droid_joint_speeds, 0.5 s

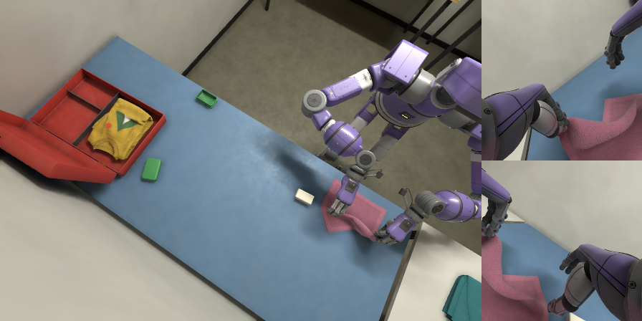R joints 98 41 -81 119 18 -75 79, 568 -63 906, 34 7 -94, 94 8 34, 64, tips 15 7 125, 21 86 126, 4 86 125, -13 87 121. L joints 76 47 -55 119 21 -66 56, 575 125 900, 33 -9 -94, -93 14 -34, 0, tips 12 -40 124, 21 -44 123, 2 -53 126, -13 -47 121. Torso joints 379. Base. Camera 961 -368 1899, -31 -12 -94, -56 83 8

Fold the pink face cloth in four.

[0.14, -0.16, 0.01, -0.56, 0.57, 0.26, -0.33, 0.33, 0.000, 0.000, 0.000, 0.000, 0.000, 0.000, 0.000, 0.000, 0.000, 0.000, 0.000, 0.000, 0.23, -0.24, -0.06, -0.59, 0.42, 0.06, -0.33, 1.00, 0.000, 0.000, 0.000, 0.000, 0.000, 0.000, 0.000, 0.000, 0.000, 0.000, 0.000, 0.000, 0.001, 0.000, 0.000, 0.000]
